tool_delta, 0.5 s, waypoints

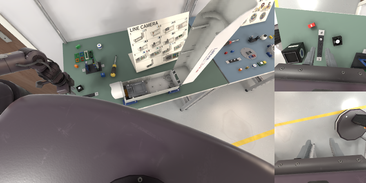R 527 553 -192, 0 100 0, -98 0 -18, 50. L -376 636 285, 0 100 0, -27 1 96, 28. Base. Head 20 66. Camera 1600, 0 91 41, 100 0 0

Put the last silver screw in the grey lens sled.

R499499500500500500500 L503503587499500499500 B500500500
